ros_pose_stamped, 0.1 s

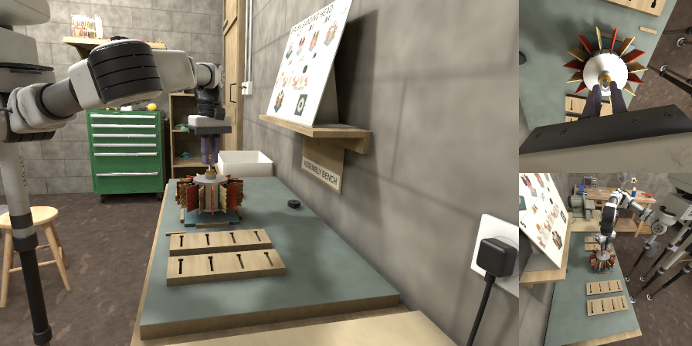R 641 115 199, 0 1 -100, -87 -49 0, 18. Base. Camera 632 -762 377, 17 96 -24, 99 -16 3
pose: {position: {x: 0.6414, y: 0.1145, z: 0.1994}, orientation: {x: -0.862, y: 0.507, z: 0.003, w: 0.003}}
gripper: {position: 0.0177}
base: {forward: 0.0000, left: 0.0000, turn_left: 0.000}

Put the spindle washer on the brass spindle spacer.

pose: {position: {x: 0.6413, y: 0.1145, z: 0.1953}, orientation: {x: -0.862, y: 0.507, z: 0.003, w: 0.003}}
gripper: {position: 0.0093}
base: {forward: -0.0001, left: 0.0000, turn_left: 0.000}
